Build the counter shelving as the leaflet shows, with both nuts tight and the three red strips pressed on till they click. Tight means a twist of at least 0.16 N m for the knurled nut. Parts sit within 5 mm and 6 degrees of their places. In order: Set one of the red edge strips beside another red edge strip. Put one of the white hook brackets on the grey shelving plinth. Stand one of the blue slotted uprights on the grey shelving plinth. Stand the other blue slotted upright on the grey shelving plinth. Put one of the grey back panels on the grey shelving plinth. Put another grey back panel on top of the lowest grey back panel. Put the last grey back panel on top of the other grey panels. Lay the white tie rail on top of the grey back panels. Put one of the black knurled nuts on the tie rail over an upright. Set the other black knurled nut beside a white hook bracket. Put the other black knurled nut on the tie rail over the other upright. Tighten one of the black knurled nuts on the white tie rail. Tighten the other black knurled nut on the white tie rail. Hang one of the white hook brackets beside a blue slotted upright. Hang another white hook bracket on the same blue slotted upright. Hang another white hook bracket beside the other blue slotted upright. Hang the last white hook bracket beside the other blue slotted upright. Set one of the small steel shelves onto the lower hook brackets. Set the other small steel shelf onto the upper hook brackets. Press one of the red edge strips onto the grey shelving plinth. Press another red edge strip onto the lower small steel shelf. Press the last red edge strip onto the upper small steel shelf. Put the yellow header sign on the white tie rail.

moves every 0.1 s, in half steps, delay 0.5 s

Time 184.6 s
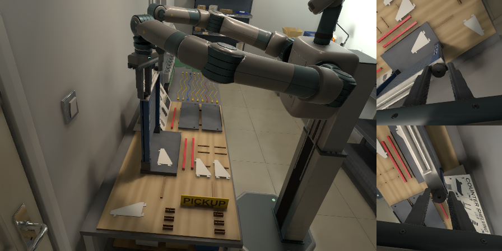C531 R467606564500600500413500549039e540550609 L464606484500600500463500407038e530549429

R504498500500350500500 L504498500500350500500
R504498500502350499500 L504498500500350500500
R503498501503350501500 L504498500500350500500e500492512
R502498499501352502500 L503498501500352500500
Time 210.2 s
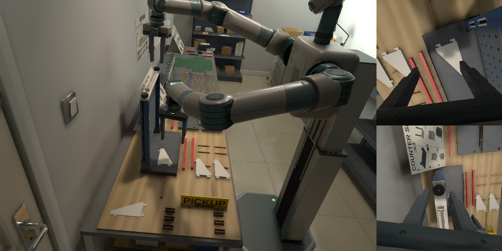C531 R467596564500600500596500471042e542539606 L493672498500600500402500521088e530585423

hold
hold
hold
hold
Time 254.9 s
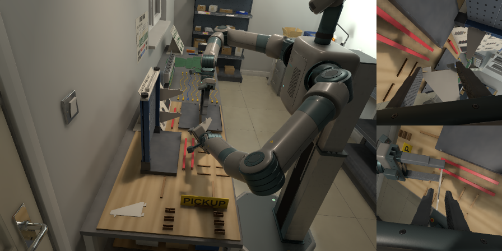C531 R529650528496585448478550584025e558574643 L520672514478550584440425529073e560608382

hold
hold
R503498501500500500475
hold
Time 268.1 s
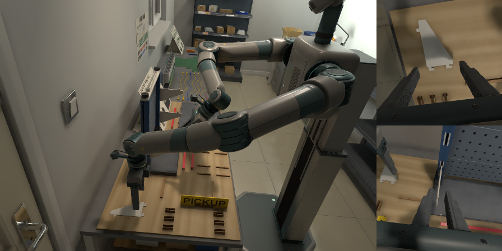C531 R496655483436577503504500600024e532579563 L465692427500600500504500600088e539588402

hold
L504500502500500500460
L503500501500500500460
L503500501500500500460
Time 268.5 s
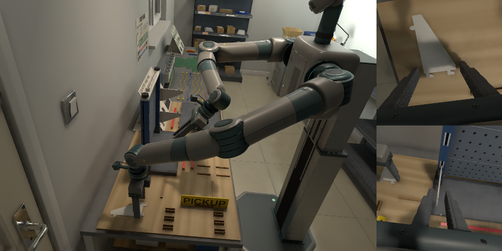C531 R496655483436577503504500600024e532579563 L466706427500600500504500600088e539597406

L501500502500500500490
L501494502500500500490
L501470502500500500490e493480497
L501442502
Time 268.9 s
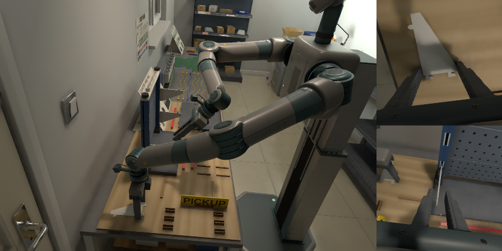C531 R496654483436577503504500600024e532579563 L466708427500600500504500600076e539599408

L501414502
L504406502
L505430501
L504460502
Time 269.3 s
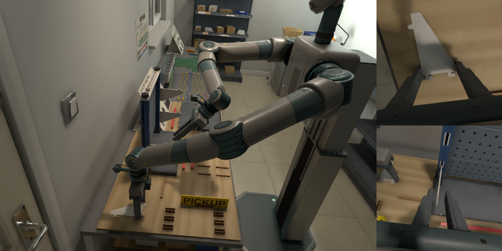C531 R496655483436577503504500600024e532579563 L466708427500600500504500600073e539600408

hold
hold
hold
hold
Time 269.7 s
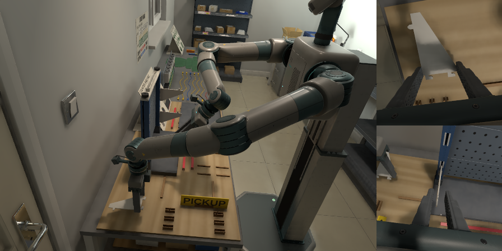C531 R496654483436577503504500600024e532580563 L466696427500600500504500600073e539592403

R517492516504488495500 L519484505498508513500
R530486531505476490500 L536474509497514525500
R543480544508466486500e497460572 L550462514496520535500e552450408
R551476549509460483500 L559456520496524540500e559450408
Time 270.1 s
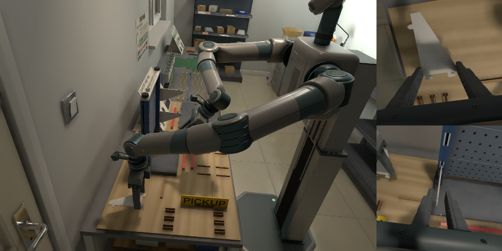C531 R496655483436577503504500600024e532580563 L466693427500600500504500600073e539589402

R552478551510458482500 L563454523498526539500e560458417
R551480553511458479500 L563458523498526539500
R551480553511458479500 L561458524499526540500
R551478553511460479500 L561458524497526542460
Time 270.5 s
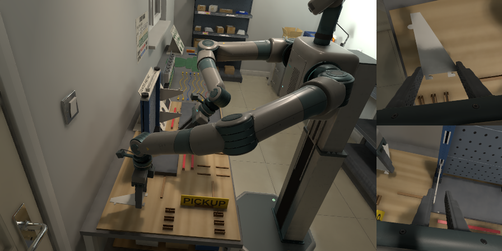C531 R498654486438579500497498600024e532578566 L468691427492600499508502600073e542587397

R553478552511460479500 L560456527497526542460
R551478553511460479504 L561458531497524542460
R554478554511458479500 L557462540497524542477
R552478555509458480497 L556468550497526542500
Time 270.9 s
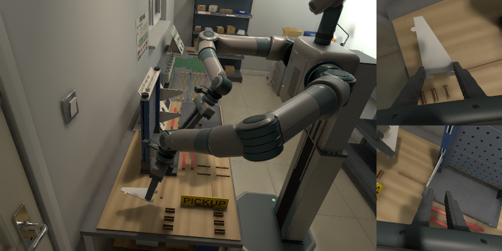C531 R506650494447585491474494596024e531571579 L478684430470595499521508597063e552579382

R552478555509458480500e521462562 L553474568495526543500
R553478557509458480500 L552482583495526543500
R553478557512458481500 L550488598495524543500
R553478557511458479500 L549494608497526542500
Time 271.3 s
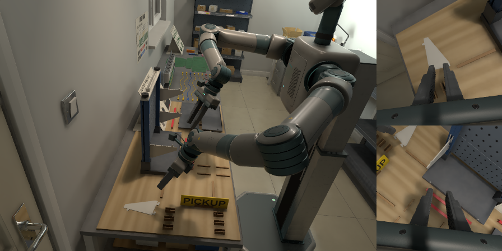C531 R514647502460590486452493587028e533565592 L487678434449586503532516593002e563579371

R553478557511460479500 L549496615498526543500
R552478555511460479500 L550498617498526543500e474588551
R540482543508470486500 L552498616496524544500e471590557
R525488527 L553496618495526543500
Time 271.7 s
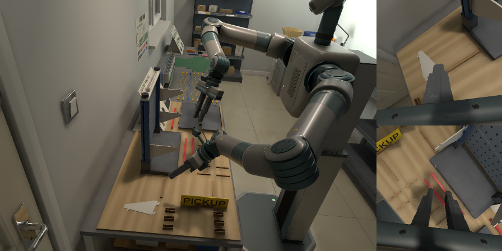C531 R522644511474595483432494573025e536558603 L496674445431572509540527588000e569586367

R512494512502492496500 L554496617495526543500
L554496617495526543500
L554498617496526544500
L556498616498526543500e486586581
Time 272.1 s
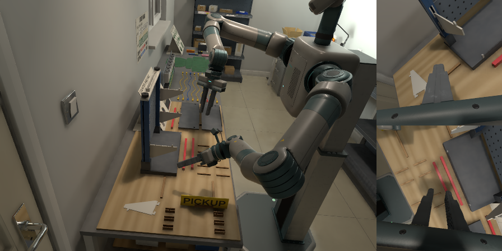C531 R530640519488598484417499555025e540554612 L503674463418555519544539581000e566599373

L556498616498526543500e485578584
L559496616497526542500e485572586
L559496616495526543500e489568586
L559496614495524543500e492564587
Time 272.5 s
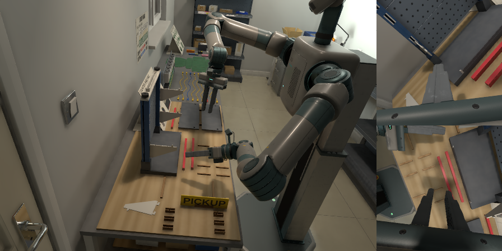C531 R532639522491598485414500550025e541553614 L512674481411535530545551573000e562614383

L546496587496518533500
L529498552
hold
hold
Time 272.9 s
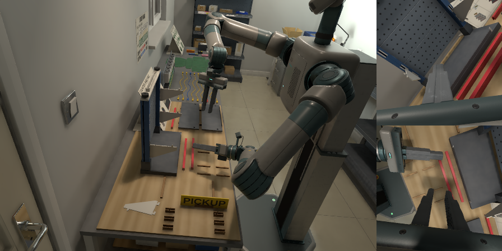C531 R532639522491598485414500550025e541553614 L519674498410517540541562567000e560627396

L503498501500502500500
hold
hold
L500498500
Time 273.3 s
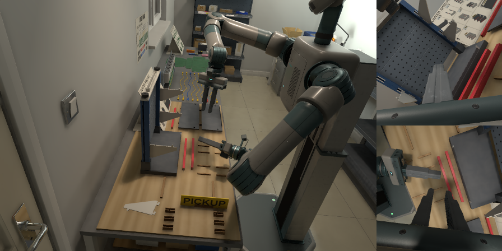C531 R532639522491598485414500550025e541553614 L527673513413500550535571561000e559636408

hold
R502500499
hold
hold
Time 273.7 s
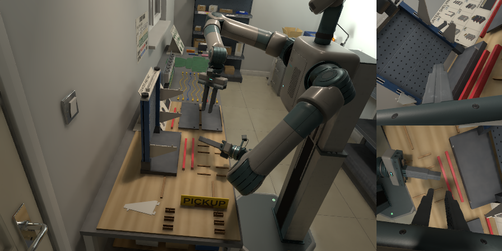C531 R532639522491598485414500550025e541553614 L527674514414500551536571561000e559636408

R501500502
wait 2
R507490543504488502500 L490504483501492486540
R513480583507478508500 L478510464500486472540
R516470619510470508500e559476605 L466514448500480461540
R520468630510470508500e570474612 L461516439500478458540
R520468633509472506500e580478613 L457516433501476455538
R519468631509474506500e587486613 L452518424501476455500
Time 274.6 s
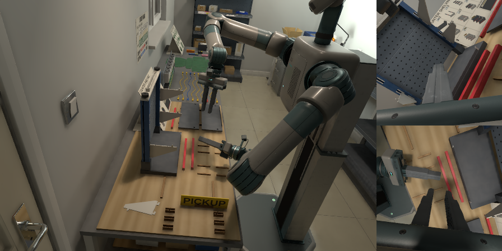C531 R532640522491598485414500550025e541553614 L527674514414500551536571561000e559636408

R518468630508476505500e594492609 L449518416501478455500
R518468630508476505500e601496605 L446520411499478456500
R518470630509476506500 L445520409499478456500
R519470631510476505500 L445520409499476456500
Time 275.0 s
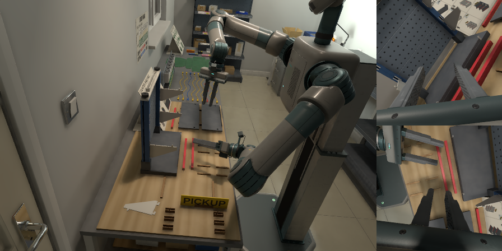C531 R533637534489599487408495540025e549550628 L523675508411513544541565564064e559633403

R519468631510476505500 L445518409498476454500
R519468631510476505500 L447518408500476453500e490414460
R516468631509476506500 L447516408500478453500e490412464
R518468630509476506500 L450518409501476455500e490416468
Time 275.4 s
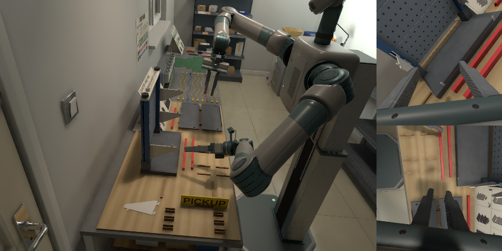C531 R536631558487599489403490524025e564548646 L514679494413538532548552571087e558623395

R518468630509476506500 L450516409499476456500
R518468630510474505500 L451516411501476455500
R516468631510470505500 L450516409500478453500
R516470623511468507500 L451516411500478453500
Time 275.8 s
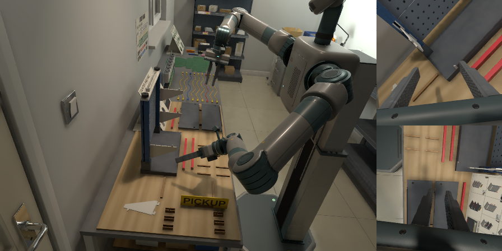C531 R539626580485599492402486510025e583550662 L505683479422559521550540577087e557611387

R512478589509476506500 L452514410501476455500
R508488549507486503500 L453512411499476456500
L454512413499476456500
L458510418501476455500
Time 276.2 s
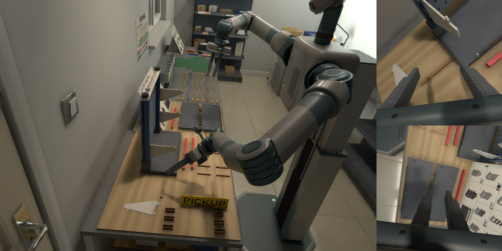C531 R541621601482598494402482496025e604555673 L496686465437576511548527583087e556598382

L462510425501476455500
L469506433501476455500
L474506441501478455500
L479504450500478458500
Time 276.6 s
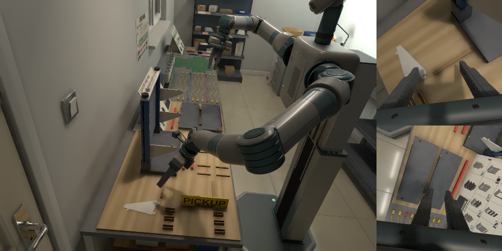C531 R543618617479598495404479481025e619561678 L488689450457590505543516589087e554588381

L488502468500484469500
hold
hold
R503496498 L503498498499500498500
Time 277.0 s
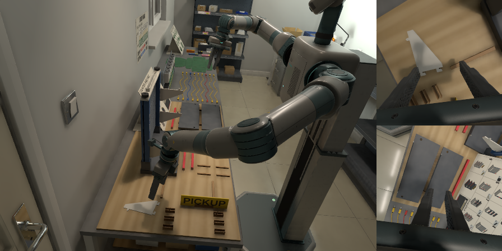C531 R543618618480598496404480480025e619561678 L481691438477597501534507594087e549583386

hold
hold
hold
hold
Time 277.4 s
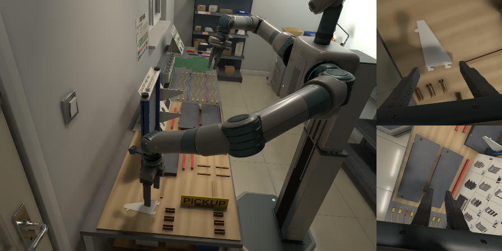C531 R543618618480598496404480480025e619561678 L478692431500600500524500597087e545585392

hold
R502498496 L501498497
hold
L501500497
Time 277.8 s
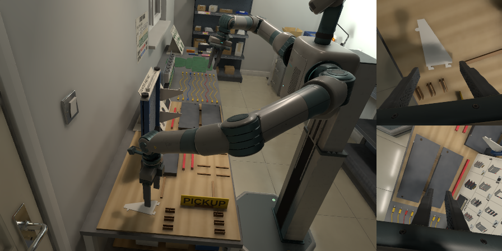C531 R543617618480598496404479480025e619561678 L478691431501600500524500597087e544586393

hold
hold
L502498499
hold
L503520498
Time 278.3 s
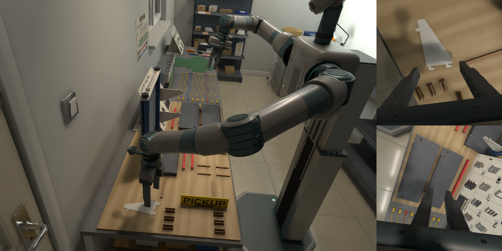C531 R543617618480598496404479480025e619561678 L478692430500600500524500597087e544586393

L505558497
L508588498
L508594498e494556529
Re499492498 L504570500e495542526
L502540499e495524519
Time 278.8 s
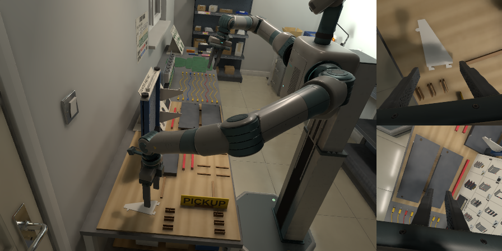C531 R543617617480598496404479480025e619561678 L478692430501600500524500597087e544586393

hold
hold
L502502499501500502460
L502502499500500500460
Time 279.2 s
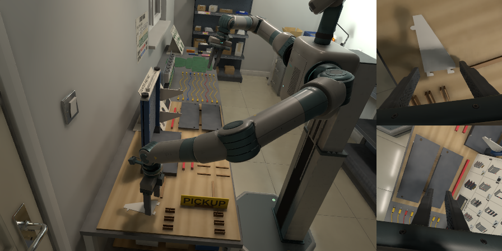C531 R543617617480598496404480480025e619561678 L478705430501600500524500597087e544593396

L502504499500500500460
L502504499500500500490
L502500499500500500490
L502494499500500500490
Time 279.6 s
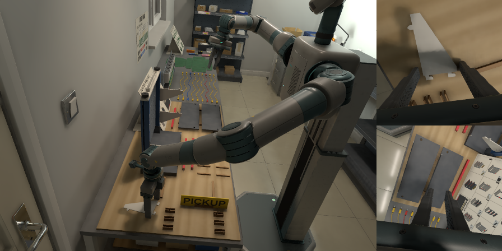C531 R543617618480598496404479480025e619560678 L478708430500600500524500597087e543595398

L502488499
L502482499
L502470499
L503458501
L502442499
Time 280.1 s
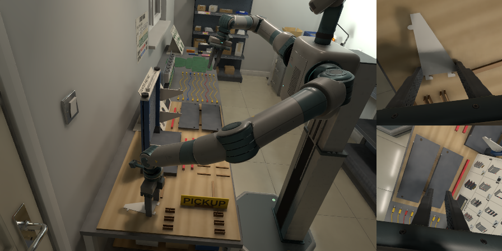C531 R543617618480598496404479480025e619560678 L478707430500600500524500597073e543595398

L502428499
L502430499
Le499472494
L503476498
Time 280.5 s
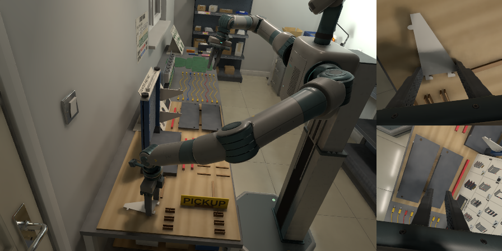C531 R543617617480598496404480480025e619560678 L478706430500600500524500597073e543594397

L502492499
hold
hold
R496512458496512498500 L521484504500506516500
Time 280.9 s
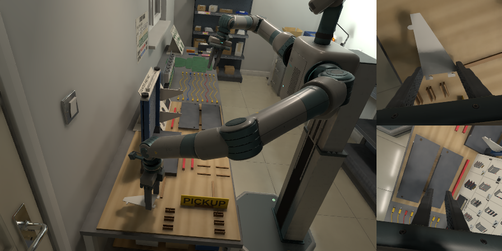C531 R543617617480598496404479480025e619560678 L478696430500600500524500597073e544588393

R491526419492526495500 L541470510500514531500
R485538383488536491500 L559458516502520541500
R485540371488542491500 L565456519503524543500
R485542367487542489500e369468446 L566454521503524543500
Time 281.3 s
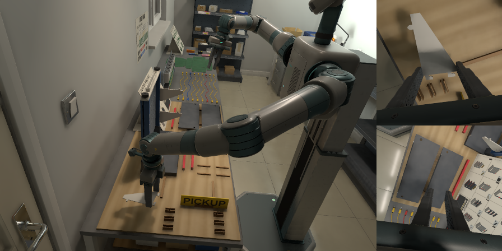C531 R543617617480598496404479480025e619560678 L478693430500600500524500597073e544586393

R484544369487542489500e369472439 L566454523503524543500
R482544370487542489500e369480430 L565452526501522544500
R483544372487542489500e374492427 L566452528501522544500
R484544369485542490500e380496421 L564454536501524544500
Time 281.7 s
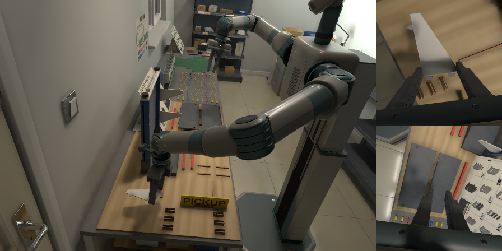C531 R541621608482598495402481491025e610557675 L483690431487599499529505596073e550582385

R484544369485542490500 L561458547501524544500
R484544369485542490500 L556464569502524546500
R484542377488540491500 L550472591502522546500
R488530411490530495500 L543482617501522544500
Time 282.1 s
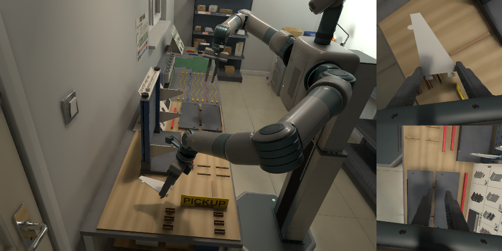C531 R538628587486599492402488516025e589552666 L493683434464593503540513591073e562580372

R494516452 L535488635500522542500
L532494646502522541500
L534494653502520541500e435600590
L536496651500520539500
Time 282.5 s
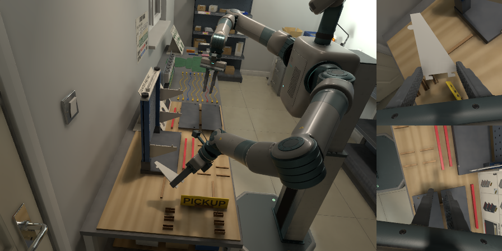C531 R535635566490599488408496539025e569552652 L503676441443582509547524585073e572584365

L534496650500520539500
L533496648500520539500
L533496648500520539500
L536496649500520539500
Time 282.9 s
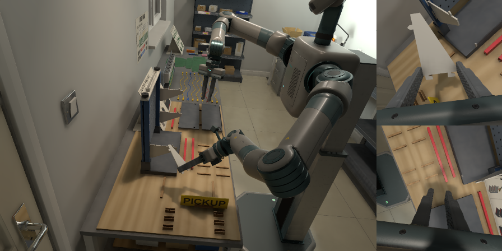C531 R534640554491599486414500551025e560554644 L509674461427566517550535579073e567597372

L538496648500520539500e475586625
L538496648500520539500e481578626
L538496648500522539500e484568629
L538496648500522539500e491562627
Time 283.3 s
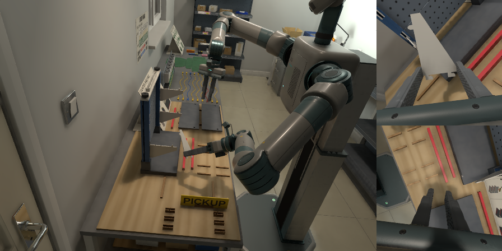C531 R534639554491598485414500551025e561554645 L514674485417549525549546574073e557614389

L541498648500522539500e495554627
L540496647500520539500e500548628
L540496639500520535500e504540622
L531496601501514525500e503524587
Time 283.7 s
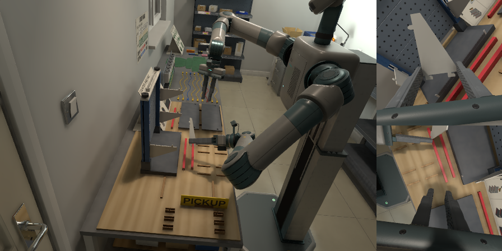C531 R534639554491598485414500551025e561554645 L519674509411530535546557568073e553630409

hold
L508498516
hold
hold
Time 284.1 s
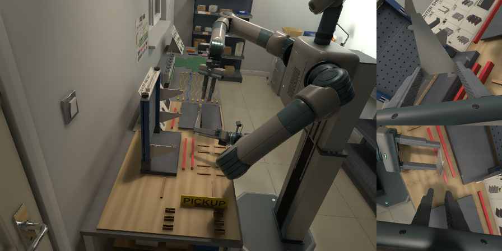C531 R534639555491598485414500551025e561554645 L525674533411510545539567563073e552639430

hold
R499528494
R497556490e482532485
R495582484501498502500e473548479
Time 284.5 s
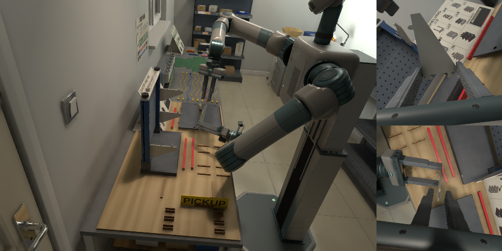C531 R534639555491598485414500551025e561554645 L528674546414500550536571561073e553643441

R492590484e474554481
R494592483e474560476
R493590485e477560477
R496576486499500503500e482554483
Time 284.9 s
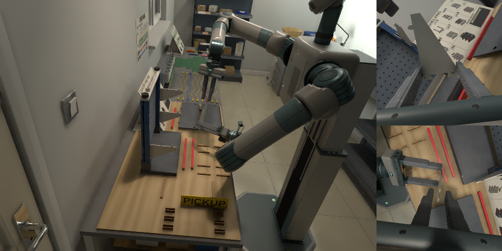C531 R534640554491598485414500551025e560555645 L528674546414500551536571561073e553643441

R497560490e487540487
R500536493e493526492
hold
hold
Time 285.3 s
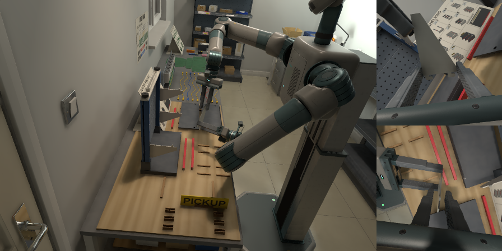C531 R532654552491598485413499550025e556563641 L528674546414500551536571561073e553643441

R502498499500500500475 L502496499
hold
hold
hold
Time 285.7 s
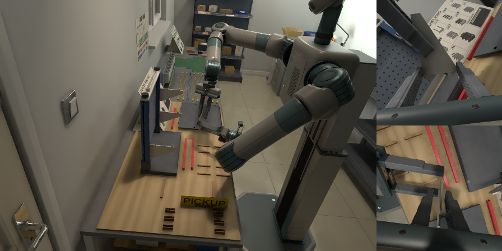C531 R531666551490598485413499550025e554570639 L528674546414500550536571561073e553643441

hold
hold
L502498499500502500517
hold
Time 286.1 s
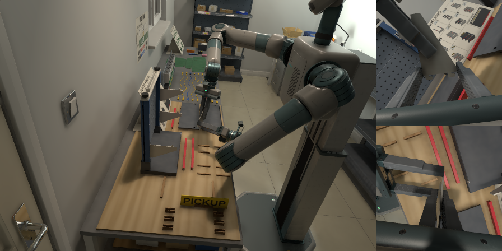C531 R531666551490598485414499550003e554571639 L528674546414500550536571561073e553643441

hold
R501498497
L514498492
L536498478
L558500465
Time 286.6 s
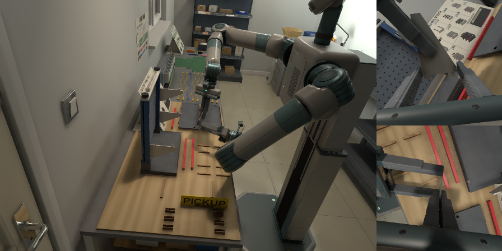C531 R531666551490598485414499550003e554571639 L528674546414500550536571561090e553643441

L570500458e540532462
L562498463e545536459
L540498473
L519498489
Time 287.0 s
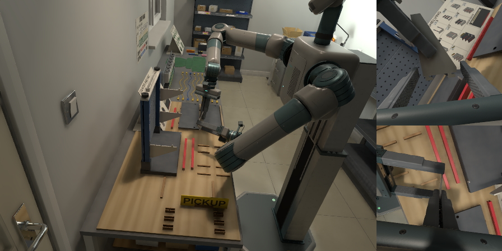C531 R531666551490598485413499550003e554571639 L529674546414500551536571561090e552643441

hold
hold
hold
L479502457491488494500
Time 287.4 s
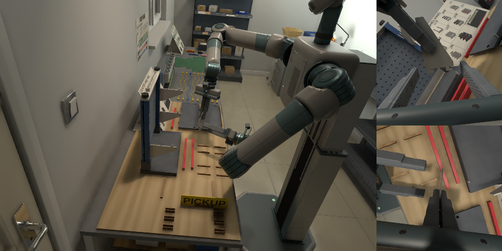C531 R531666551490598485413499550003e554571639 L538674541414500551536571561090e558647436

L453508414482478485500
L433512377473470479500e489464425
R499496494499502503500 L425514365471466475500e486456422
R483486468496512509500 L426514362471466475500e486454427
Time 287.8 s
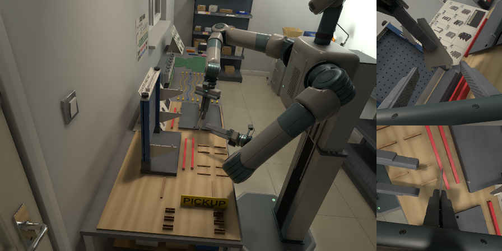C531 R531666551490598485413499550003e554571638 L540674539414500551536571561090e560649434

R463474438490524518500 L429514363471464475500e488454430
R448462414487534524500 L432510361473464474500e491452431
R442458404484540528500 L436504356475464473500e492450432
R441456402484540528500 L448492352479464473500e496446428
